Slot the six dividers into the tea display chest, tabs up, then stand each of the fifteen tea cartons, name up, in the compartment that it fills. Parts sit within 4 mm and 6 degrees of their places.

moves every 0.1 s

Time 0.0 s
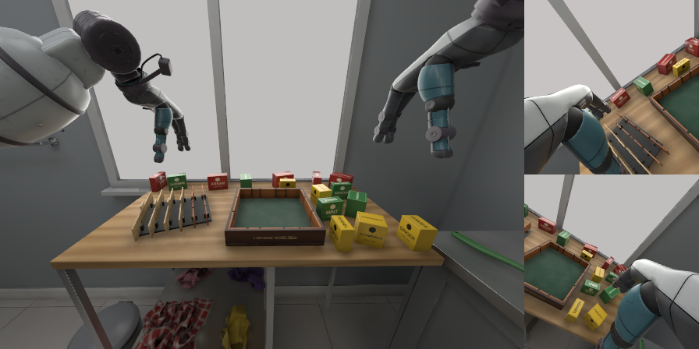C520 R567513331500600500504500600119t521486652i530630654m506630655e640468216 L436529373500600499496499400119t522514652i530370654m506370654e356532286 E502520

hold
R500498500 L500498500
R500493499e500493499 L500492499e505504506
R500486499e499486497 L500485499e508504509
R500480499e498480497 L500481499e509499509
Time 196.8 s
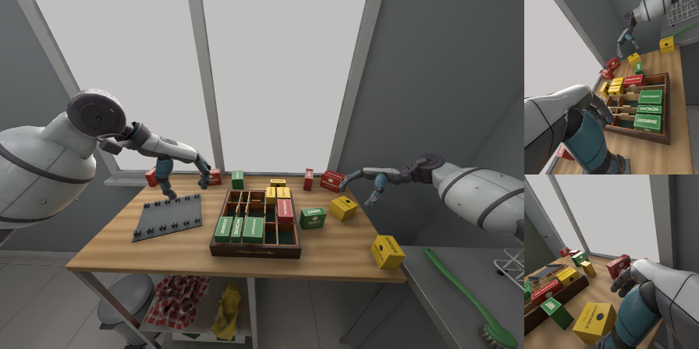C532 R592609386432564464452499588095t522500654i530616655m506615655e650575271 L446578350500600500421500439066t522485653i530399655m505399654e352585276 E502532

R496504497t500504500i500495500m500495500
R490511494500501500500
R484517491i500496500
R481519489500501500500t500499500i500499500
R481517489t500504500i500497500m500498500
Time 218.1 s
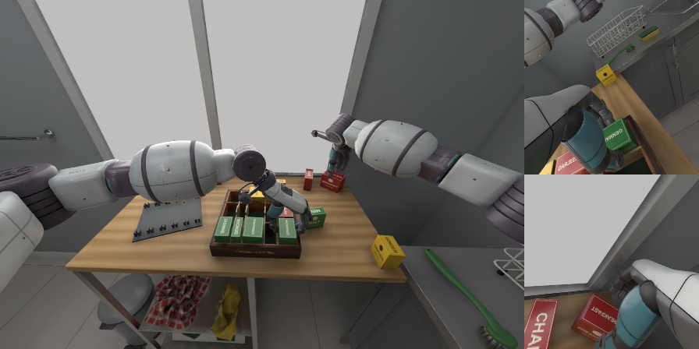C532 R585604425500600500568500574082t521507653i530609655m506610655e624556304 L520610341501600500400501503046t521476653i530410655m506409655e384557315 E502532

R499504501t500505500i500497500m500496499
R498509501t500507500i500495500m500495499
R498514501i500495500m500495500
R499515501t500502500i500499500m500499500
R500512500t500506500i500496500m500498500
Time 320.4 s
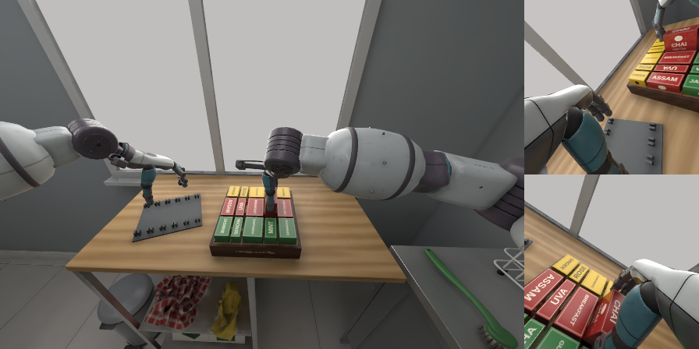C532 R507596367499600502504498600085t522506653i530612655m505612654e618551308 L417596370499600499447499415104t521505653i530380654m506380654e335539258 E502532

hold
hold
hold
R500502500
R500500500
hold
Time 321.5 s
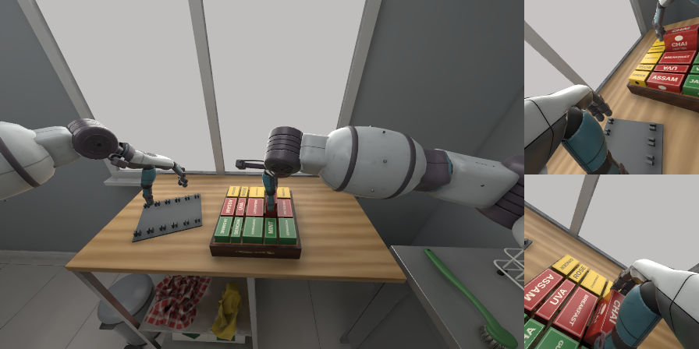C532 R507595367499600502504498600086t522506653i530612655m506612654e618550308 L417596370499600499447499415104t521505653i530380654m506380654e335539258 E502532

R500500500500499500500
R500500500500498500500
R501501500
hold
R500502500
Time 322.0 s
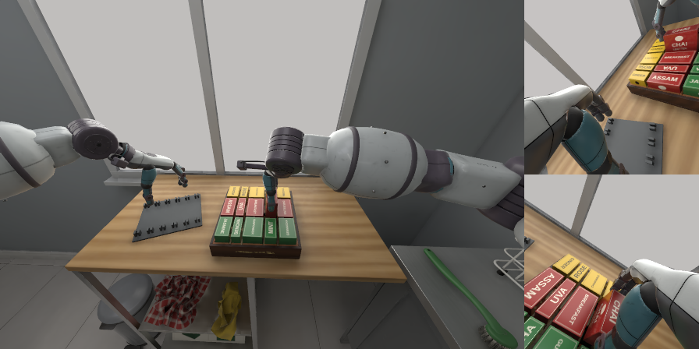C532 R507596367499600502502498600086t522506653i530612655m506612654e619550308 L417596370499600499447499415104t521505653i530380654m506380654e335539258 E502532

R500502500
R500503500
R500502500
hold
R500500500
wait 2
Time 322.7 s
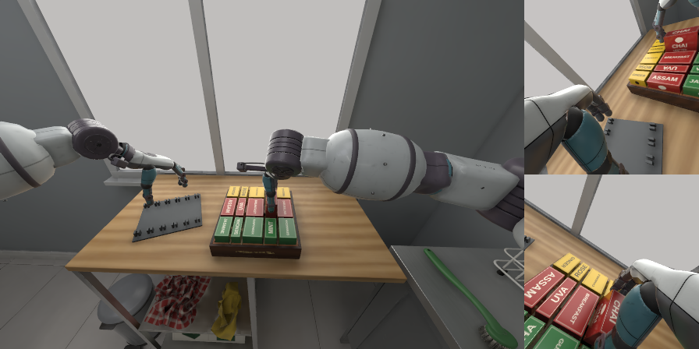C532 R507597367499600502503498600086t522506653i530612655m506612654e619551308 L417596370499600499447499415104t521505653i530380654m506380654e335539258 E502532

R499501499500500499500
R498502499500500497500
R497502500500500497500
R497502500500500497500
R499503500
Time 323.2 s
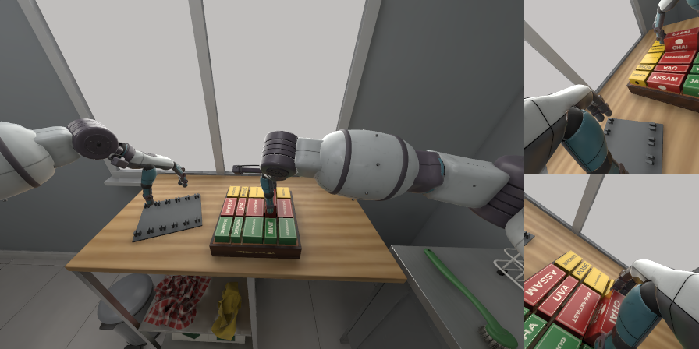C532 R506598366503600502502498600086t522506653i530612655m506612654e617550310 L417596370499600499447499415104t521505653i530380654m506380654e335539258 E502532

R500504500
R501505500
R500505499
R500503500
hold
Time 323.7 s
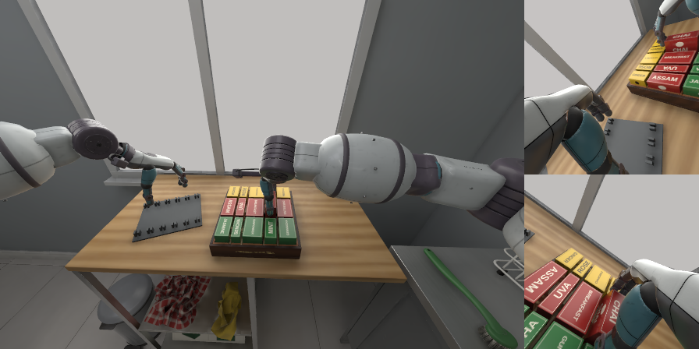C532 R506600367503600502503498600086t522506653i530612655m506612654e616552310 L417596370499600499447499415104t521505653i530380654m506380654e335539258 E502532

Rt499519500
hold
R500500499
R500503500
R500506500
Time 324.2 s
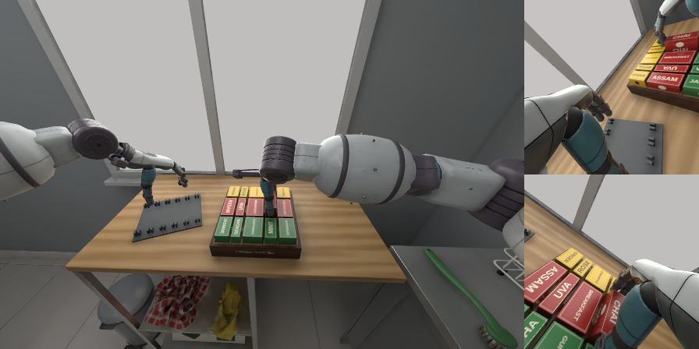C532 R506601367503600502503498600086t521506653i530612655m506612655e616552310 L417596370499600499447499415104t521505653i530380654m506380654e335539258 E502532

R500508500
R500508500
R500506500
R500504500500501500500e501499500
hold
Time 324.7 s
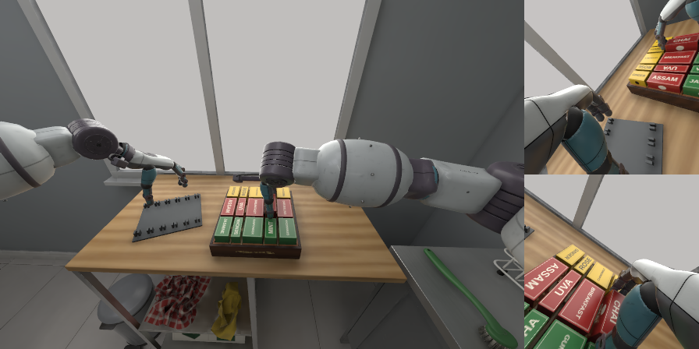C532 R506604367503600502503498600086t521506653i530612655m506612655e616554310 L417596370499600499447499415104t521505653i530380654m506380654e335539258 E502532

hold
Rt502519500
hold
Rt502514500i499491500m500494500
R500502500t500505500i500497500m500498500
Rt499500500i500501500m500501500
Rt500499500
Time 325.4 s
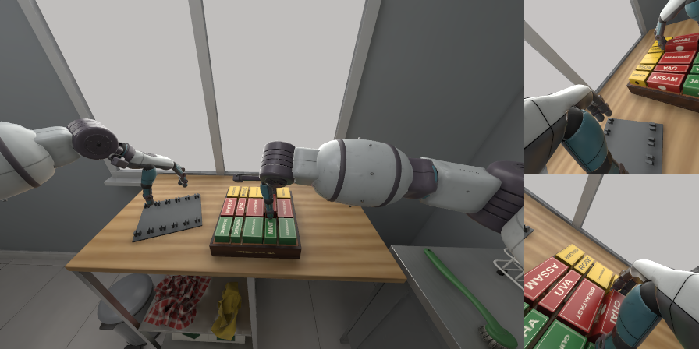C532 R506604367503600502503498600089t521505653i530614655m506614655e616553310 L417596370499600499447499415104t521505653i530380654m506380654e335539258 E502532

R500501499m500501500
Rt500499500i500501500
R500500500t500497500i500503500m500503500
R500495500t500492500i500507500m500507500
R501488500t501490500
R505477500500498500500t501494500i500503500m500503500
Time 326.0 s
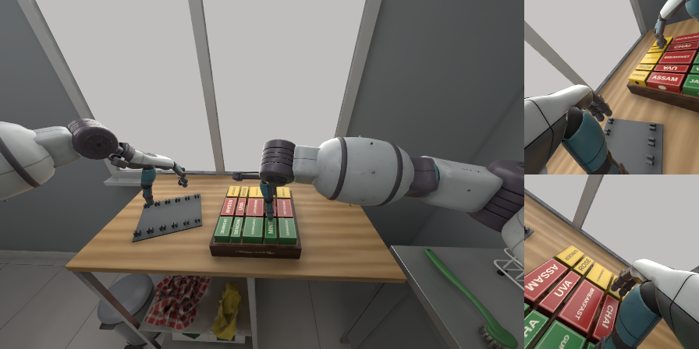C532 R506602366503600502503498600104t521496653i530620655m506621655e616552310 L417596370499600499447499415104t521505653i530380654m506380654e335539258 E502532

R513471500500497500500t501499500
R528477500500494501500i500499500m500499500e527487481
R542490500500490501500t500501500e543492468
R555497500499487501500
R563499500499486501500
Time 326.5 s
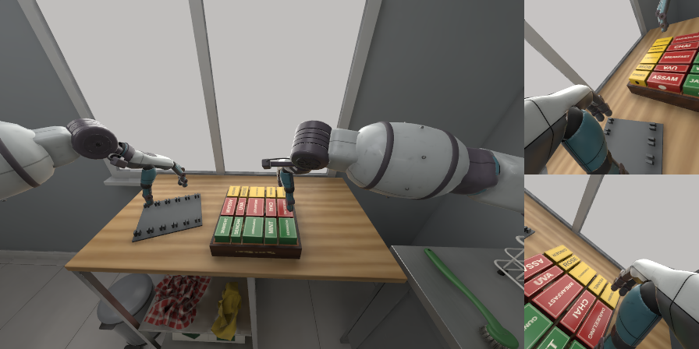C532 R523593366503600502489498599104t522495653i530620655m506620655e633548297 L417596370500600499447499415104t521505653i530380654m506380654e335539257 E502532

R565500500499486501500e551502445
R565501500499486502500e545500444
R564502500499485502500e539500445
R563504500499485501500e533501448
R556504501499488501500
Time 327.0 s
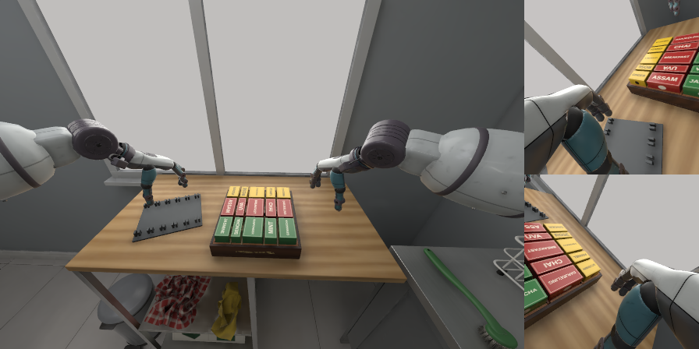C532 R557594367501600502463499593104t522495653i530620655m506620655e656549269 L417596370499600499447499415104t521505653i530380654m506380654e335539258 E502532

R546504501499490501500
R529504500499493501500
R515502501
R505500501
hold
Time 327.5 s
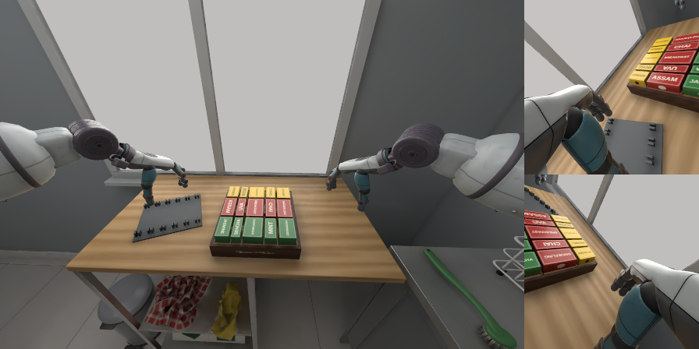C532 R571595367499600501453499588104t522495653i530620655m506620655e661550259 L417596371499600499447499415104t521505653i530380654m506380654e335539258 E502532

R500500500
hold
hold
hold
hold
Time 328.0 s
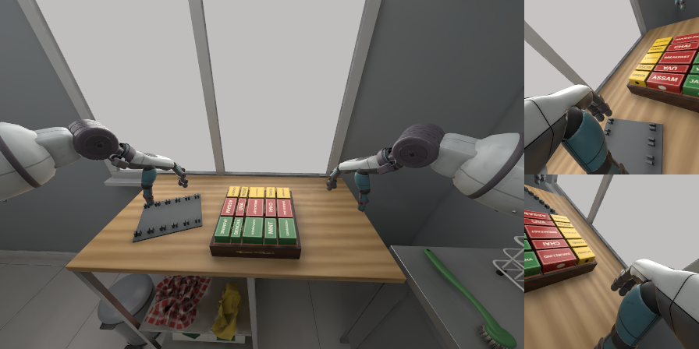C532 R571595367499600501453499589104t522495653i530620655m506620655e661550259 L417596371499600499447499415104t521505653i530380654m506380654e335539258 E502532

hold
hold
hold
hold
hold
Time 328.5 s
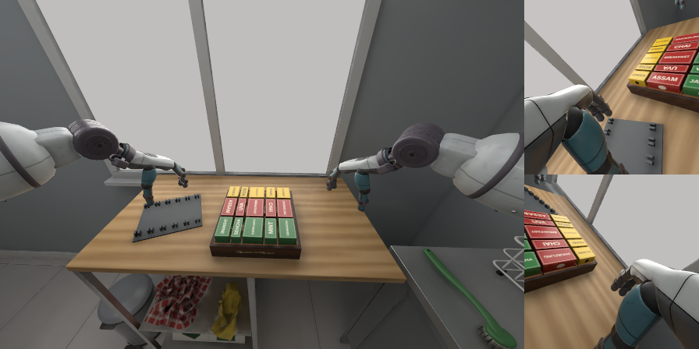C532 R571595367499600501453499589104t522495653i530620655m506620655e661550259 L417596371499600499447499415104t521505653i530380654m506380654e335539258 E502532

done
